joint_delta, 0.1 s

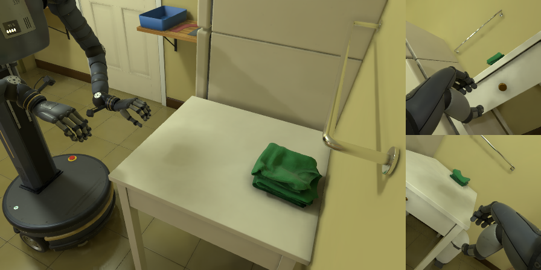R joints 49 60 -87 135 -12 -74 91, 471 -185 883, 44 1 -90, 90 3 44, 52, tips 15 14 125, 21 80 125, 4 80 125, -13 80 122, -28 83 110. L joints 3 28 -55 95 -87 -51 113, 501 107 758, 82 -7 -57, -57 4 -82, 38, tips 15 -21 124, 21 -74 125, 4 -74 125, -12 -74 122, -27 -76 110. Torso joints 685. Base. Camera 1050 -684 1422, -27 74 -61, 93 36 4

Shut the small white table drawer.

R500500500500500500500499t500501500i500499500m500499500r500500500l500500500 L475521514561547507442507t500505500i500496500m500496500r500496500l500495500 B500500500
